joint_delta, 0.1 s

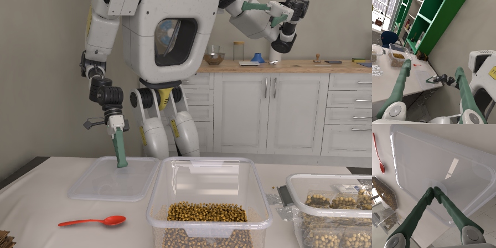R joints -23 -1 21 124 -17 -50 -70, 282 -423 24, 53 -15 -84, -80 23 -55, 0. L joints 43 49 -15 133 -46 19 -83, 415 97 511, 12 -99 -7, -90 -14 42, 124. Torso joints 542. Camera 1242 -904 482, -75 59 -29, 62 78 -1

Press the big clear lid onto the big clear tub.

R438471440522594533429500 L502499499500499498500500
